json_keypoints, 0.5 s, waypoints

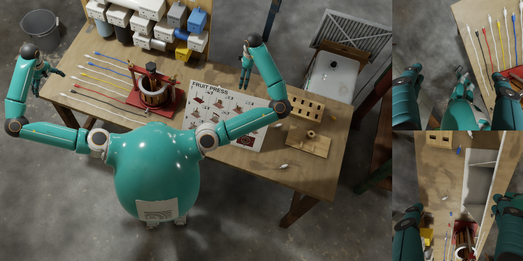R 369 -436 315, -1 1 -100, -97 25 1, 126, tips 0 -75 145, 12 74 147, -12 74 146. L 361 469 315, 1 0 -100, 64 -77 1, 126, tips 0 75 145, 12 -74 147, -12 -74 147. Base. Camera -621 -98 1771, 44 -5 -90, -7 -100 3
{"right": {"points": [369.9, -436.6, 434.7, 439.8, -454.5, 314.2, 298.4, -417.4, 315.3], "thumb": [0.0, -75.5, 145.3], "index": [11.5, 73.9, 146.7], "middle": [-11.5, 73.9, 146.3]}, "left": {"points": [359.3, 469.6, 434.8, 407.8, 413.3, 315.6, 313.9, 525.3, 314.1], "thumb": [0.0, 75.1, 145.4], "index": [11.5, -74.0, 146.6], "middle": [-11.5, -74.0, 146.6]}, "base": [0.0, 0.0, 0.000]}

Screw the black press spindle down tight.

{"right": {"points": [364.1, -463.7, 432.7, 433.8, -482.2, 312.2, 292.5, -445.0, 313.3], "thumb": [0.0, -75.6, 145.3], "index": [11.5, 73.6, 146.2], "middle": [-11.5, 73.8, 146.4]}, "left": {"points": [358.8, 468.5, 435.5, 406.7, 412.0, 316.1, 313.8, 524.7, 314.9]}}
